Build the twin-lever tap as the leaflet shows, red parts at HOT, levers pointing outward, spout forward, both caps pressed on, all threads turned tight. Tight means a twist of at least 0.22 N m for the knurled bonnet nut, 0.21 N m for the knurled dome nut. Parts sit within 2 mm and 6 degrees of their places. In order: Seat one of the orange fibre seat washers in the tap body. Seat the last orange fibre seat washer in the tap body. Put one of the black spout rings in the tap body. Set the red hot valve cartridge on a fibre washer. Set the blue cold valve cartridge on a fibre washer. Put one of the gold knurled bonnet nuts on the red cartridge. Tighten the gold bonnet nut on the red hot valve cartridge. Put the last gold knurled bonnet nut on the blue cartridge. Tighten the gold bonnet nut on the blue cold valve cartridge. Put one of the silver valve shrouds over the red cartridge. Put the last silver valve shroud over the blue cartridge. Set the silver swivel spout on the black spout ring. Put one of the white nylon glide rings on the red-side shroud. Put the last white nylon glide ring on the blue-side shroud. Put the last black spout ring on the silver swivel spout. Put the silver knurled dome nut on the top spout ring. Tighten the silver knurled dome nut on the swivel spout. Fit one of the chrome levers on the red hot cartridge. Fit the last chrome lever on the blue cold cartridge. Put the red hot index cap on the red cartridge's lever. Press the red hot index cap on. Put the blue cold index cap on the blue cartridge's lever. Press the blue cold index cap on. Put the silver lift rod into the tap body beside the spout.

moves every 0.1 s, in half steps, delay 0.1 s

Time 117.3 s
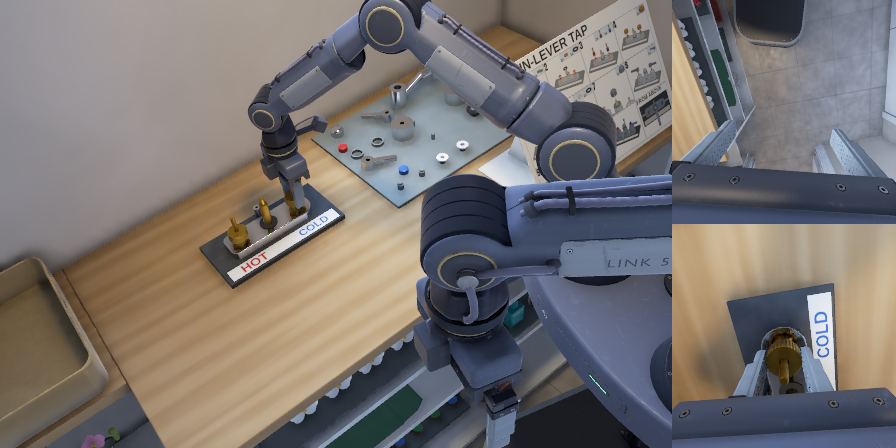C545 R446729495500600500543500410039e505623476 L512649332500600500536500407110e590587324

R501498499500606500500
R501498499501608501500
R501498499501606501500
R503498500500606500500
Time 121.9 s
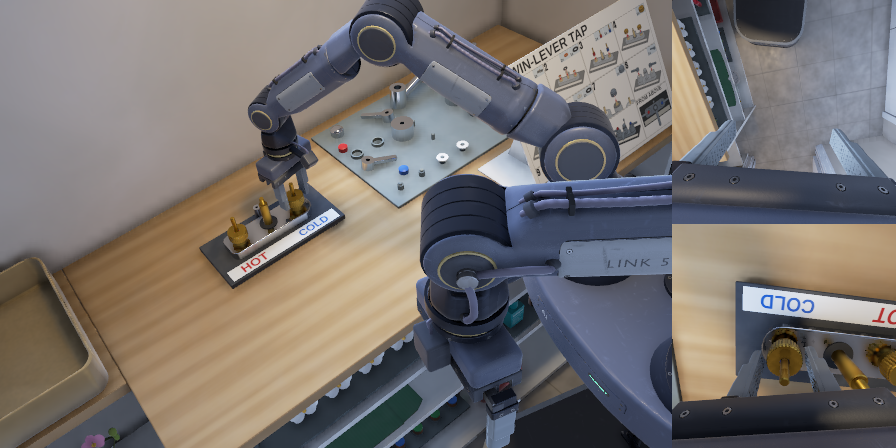C545 R446729495500600500460500408048e503622471 L512650332500600500536500407110e590587324

R504498498500390500500
R504498498500388500500
R503498500500390500500
R501498499500390500500
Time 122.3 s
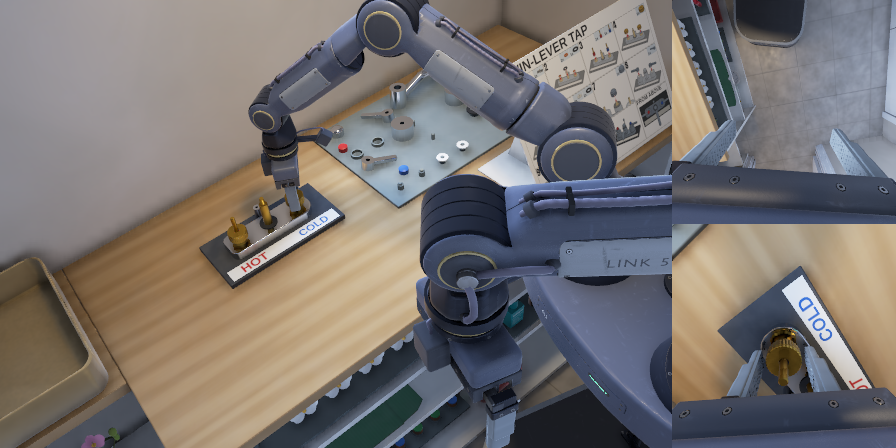C545 R446729495500600500530500404048e506623476 L512649332500600500536500407110e590587324

R501496499500388500500
R501498499500390500500
R503498500500390500500
R503498500500392500500
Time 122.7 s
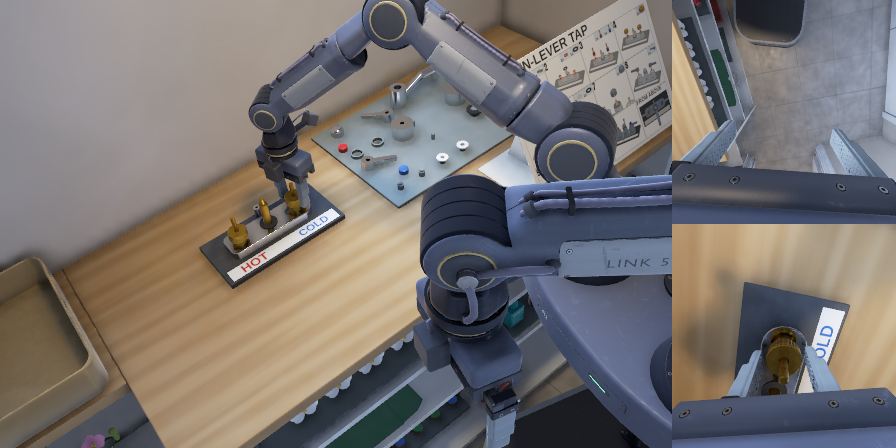C545 R446729495500600500594500466048e508624482 L512650332500600500536500407110e590587324

R503498500500390500500
R501498499500390500500
R503498497500388500500
R503498497500396500500
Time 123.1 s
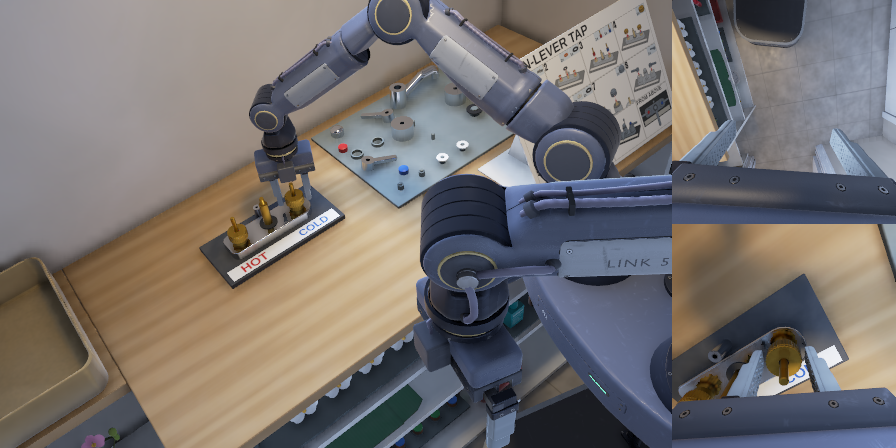C545 R446729495500600500593500537048e510626486 L512650332500600500536500407110e590587324

R503498500499436501500
hold
hold
R503496497501500501483
